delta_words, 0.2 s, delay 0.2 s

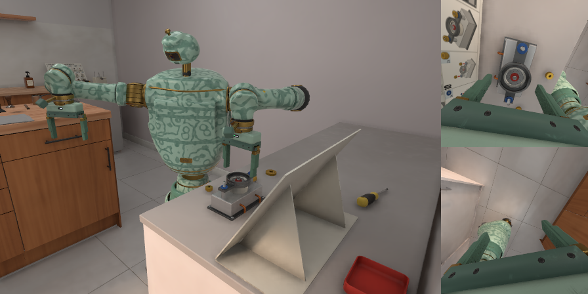R -549 294 950, 0 100 0, -99 0 10, 110. L 66 324 755, -1 100 0, -75 0 66, 92. Base. Camera 447, 1 32 95, 100 -2 0

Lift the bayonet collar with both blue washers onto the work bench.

R right 0 L down 31 away 1 B500500500
